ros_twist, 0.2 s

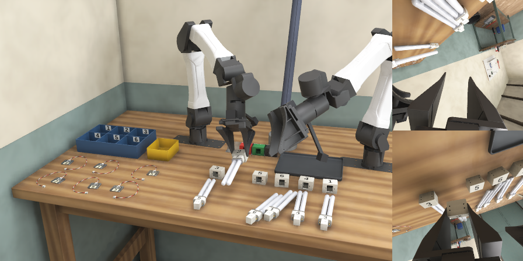R 276 -65 80, 51 17 -84, -6 98 17, 39. L 385 72 151, 76 -56 -33, 64 59 49, 50. Camera 1420 314 623, -85 -39 -36, -40 91 -4

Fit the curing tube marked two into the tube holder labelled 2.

right_twist: {linear: {x: 0.028, y: 0.019, z: -0.097}, angular: {x: -0.61, y: -0.15, z: -0.13}}
right_gripper: {position: 0.029}
left_twist: {linear: {x: 0.063, y: -0.003, z: -0.030}, angular: {x: -0.08, y: 0.47, z: 0.42}}
left_gripper: {position: 0.049}
